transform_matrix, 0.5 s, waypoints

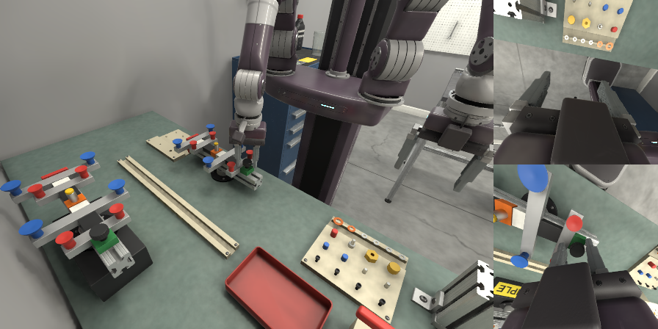R 432 -23 105, 0 0 -100, -60 80 0, 38. L 320 370 219, 0 1 -100, 0 -100 -1, 94. Base. Camera 837 317 501, -61 -51 -61, -66 75 3
right matrix: -0.800 -0.600 0.000 0.432 -0.600 0.800 -0.002 -0.023 0.001 -0.002 -1.000 0.105; gripper: 0.038
left matrix: 1.000 -0.001 0.002 0.320 -0.001 -1.000 0.007 0.370 0.002 -0.007 -1.000 0.219; gripper: 0.094
base: 0.000 0.000 0.000

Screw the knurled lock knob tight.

right matrix: -0.315 -0.949 0.000 0.432 -0.949 0.315 -0.004 -0.023 0.004 -0.002 -1.000 0.105
left matrix: 1.000 -0.001 0.001 0.320 -0.001 -1.000 0.007 0.371 0.001 -0.007 -1.000 0.219
